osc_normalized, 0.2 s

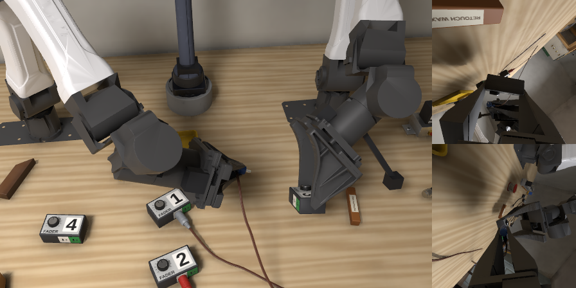R 289 58 97, -6 90 -42, -48 35 81, 13. L 336 170 72, 37 -77 -52, 81 -1 59, 64. Camera 709 -21 593, -69 8 -72, 11 99 0

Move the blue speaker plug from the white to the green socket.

[0.034, -0.015, 0.046, 0.022, -0.042, -0.019, 0.93, -0.027, -0.054, 0.029, -0.061, -0.004, -0.064, -0.44]
